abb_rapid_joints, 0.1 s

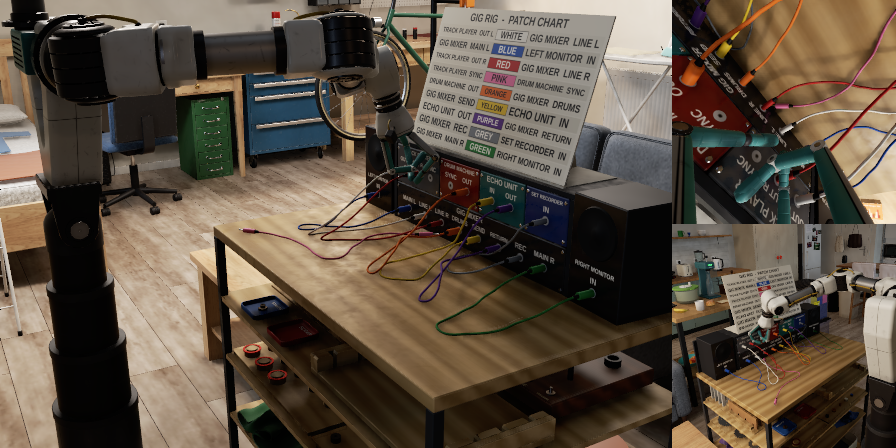R joints 94 23 -108 89 75 -67 -41, 720 -56 101, 32 0 -95, -36 92 -12, 36, tips 0 -15 167, -38 -21 122, -13 7 167. Torso joints 415. Base. Camera -212 -1421 569, 45 84 -31, 88 -48 -2
MoveAbsJ [94.0,23.2,-107.5,88.9,75.0,-67.0,-41.5], vmax, fine, tool0;
g_MoveTo 35.6;
Set_thumb [0.0,-14.7,167.2];
Set_index [-37.9,-21.5,122.2];
Set_middle [-12.6,7.0,167.5];
Set_torso [415.1];
Set_base [0.0,0.0,0.0];

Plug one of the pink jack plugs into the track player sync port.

g_MoveTo 32.8;
Set_thumb [0.0,-12.7,169.2];
Set_index [-38.2,-21.5,121.8];
Set_middle [-9.6,6.0,169.5];
Set_base [0.0,-0.1,0.0];
